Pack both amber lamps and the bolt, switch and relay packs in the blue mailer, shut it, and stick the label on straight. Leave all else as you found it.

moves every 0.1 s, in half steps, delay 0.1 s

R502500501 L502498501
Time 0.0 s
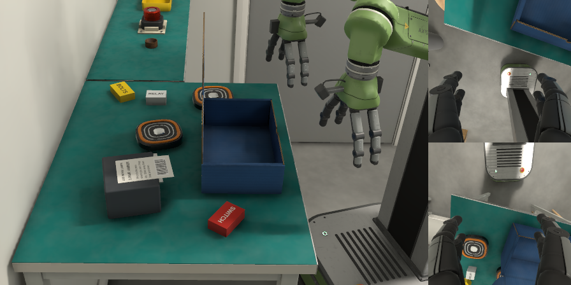C535 R548658553500600500528500404126t518426647i518574647m482574647r482426647e610611597 L570655470500600500472500596126t518574647i518426647m482426647r482574647e638611502

R502504501 L502504501
R502518501e500518500 L502518501e500520500
R502536501e500536500 L502536501e500536500
R502546501e502546501 L502546501e502544501
R502546501e502544501 L502546501e502544501
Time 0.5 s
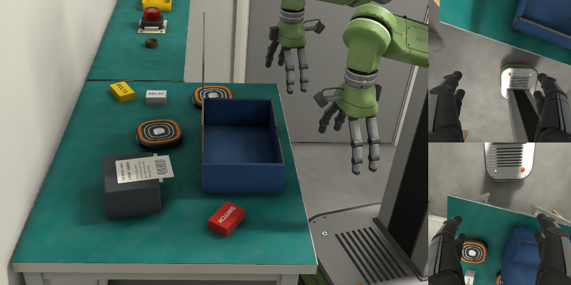C535 R549663553500600500528500404126t518426647i518574647m482574647r482426647e610615597 L571661470500600500472500596126t518574647i518426647m482426647r482574647e638615502

R501540503e500542500 L502540501e500544500
R502526501e500534500 L502526501e498534499
hold
R502500501
hold
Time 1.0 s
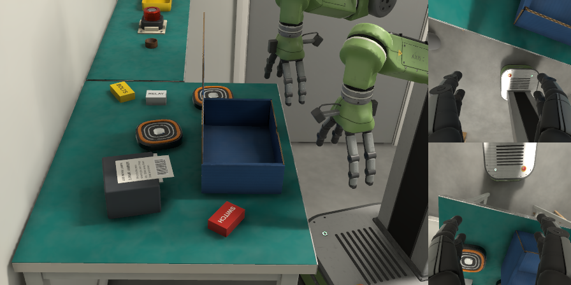C535 R548671553500600500528500404126t518426647i518574647m482574647r482426647e610624597 L570668470500600500472500596126t518574647i518426647m482426647r482574647e637624502

hold
hold
R487498525498498506500 L501500498500516500500t500496500i500504500m500504500r500496500
R473498549495494513500 L502498496499532502500t500490500i500510500m500510500r500490500
R458498565495490517500 L500496494499548502500t500488500i500512500m500512500r500488500
R447500569495490517500 L500496494501560503500t500490500i500511500m500511500r500489500
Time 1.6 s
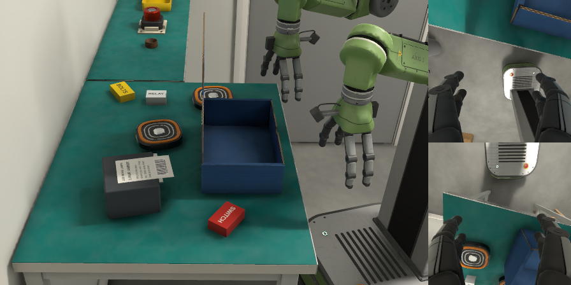C535 R544671560494600497531499405126t518426647i518574647m482574647r482426647e614625599 L570668469500600500487500599118t518567647i518433647m482433647r482567647e637625502

R446500562495492517500 L501498492501564503500t500493500i500511500m500511500r500489500
R451504549496494514500 L500498489499566502500t500495500i500509500m500509500r500491500
R464502533498496510500 L500498489499566502500t500495500i500504500m500504500r500496500
R478502521500498506500 L500496489499566502500t500496500i500499500m500499500r500501500e495500496
L500496489499566502500t500501500i500507500m500507500r500493500e495498496
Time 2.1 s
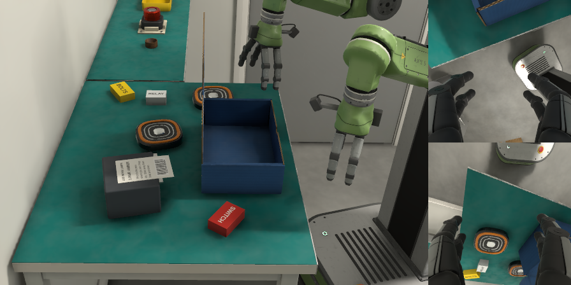C535 R532671572484598493537499407126t518426647i518574647m482574647r482426647e614627599 L570667467498600501541500591094t518556647i518446647m482446647r482554647e636627501

R498500504e500502500 L501496492499566502500i500502500m500502500r500498500e499494497
Re502502501 L501498492498566504500t500499500i500499500m500499500r500501500
L502496490498566504500t500492500i500506500m500506500r500494500e497502497
L502496490497566503500t500497500i500500499m500500499r500500499e495500496
L499496491497566503500t500497500i500504500m500504500r500496500e495502496
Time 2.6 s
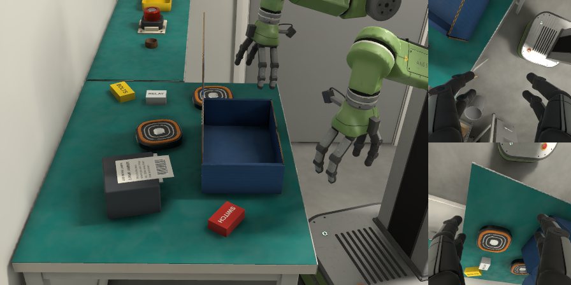C535 R531671574483598493537500407126t518426647i518574647m482574647r482426647e614627599 L570667464496600502586502551089t518553647i518448647m482448647r482552647e635627500

L499498491497566503500t500501500i500497500m500497500r500503500e495502496
L502496490498566504500e493500495
L502496490498566504500e495500496
L502498490497566503500e495500496
L499498491495566502500e497500497
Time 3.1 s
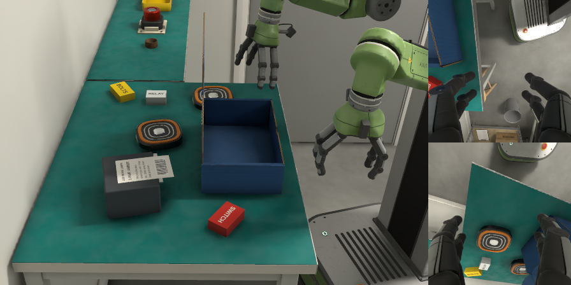C535 R530671574483598493537500407126t518426647i518574647m482574647r482426647e614627599 L570666461495600502599506492087t518552647i518449647m482449647r482551647e634627500

L499496491497566503500e495500496
L501496492497566503500e497500497
L502496490496566505500e499498497
L500496489496566505500e499500497
L500496489494566504500e497500497
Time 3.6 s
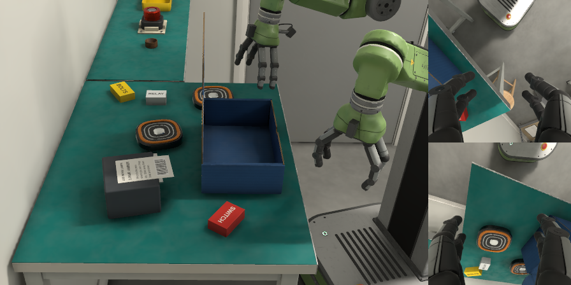C535 R530671574483598493537500407126t518426647i518574647m482574647r482426647e614627599 L569665458493600503576507435087t518552647i518449647m482449647r482551647e633627499

L501496492494566504500e497502497
L501496492494566504500e497502497
L501496492494566504500e497500497
L501496492494566504500
L501498492495562502500
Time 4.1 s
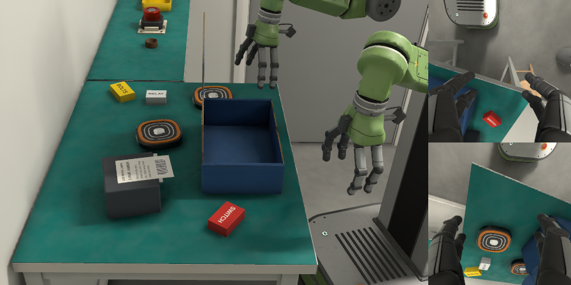C535 R530671574482598493537500407126t518426647i518574647m482574647r482426647e614627599 L569665456491600503524505403087t518552647i518449647m482449647r482551647e632627498

L501498492495556502500e495502496
L501496492495546502500e499498497
L500496494497536503500
L501498498497526503500
L502498501497516501500
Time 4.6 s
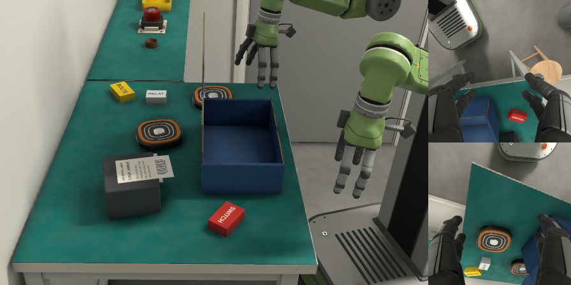C535 R530671574482598493537500407126t518426647i518574647m482574647r482426647e614627599 L568664453490599503474501403087t518552647i518449647m482449647r482551647e631628496

L502498501
hold
hold
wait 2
R504498502 L504498502
hold
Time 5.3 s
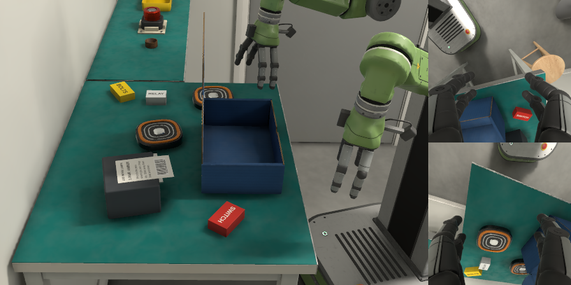C535 R530671574482598493537500407126t518426647i518574647m482574647r482426647e614627599 L569664453490599503470500405087t518552647i518449647m482449647r482551647e631628496

L504498502
hold
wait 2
B506505493
B517512482
B529521470
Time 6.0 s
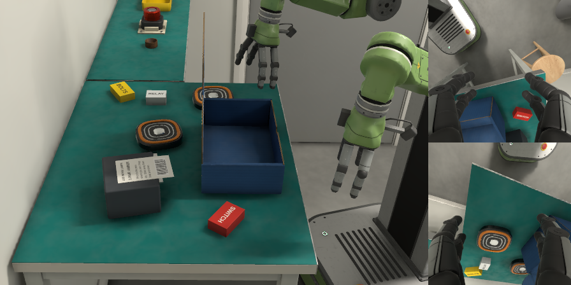C535 R530671574482598493536500407126t518426647i518574647m482574647r482426647e613627596 L567663453490599503469499405087t518552647i518449647m482449647r482551647e628628494

B539527460
B546532453
B550534449
B549533449
B545530453
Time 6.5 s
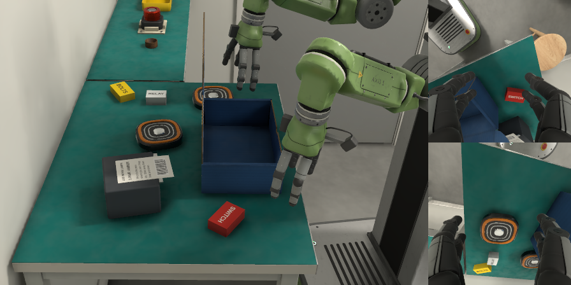C535 R517671571482598496522500402126t518426647i518574647m482574647r482426647e604627583 L536664446491599504455500410087t518552647i518449647m482449647r482551647e605628479

B538526461
B528520471
B516511482
hold
L508494505500500502500
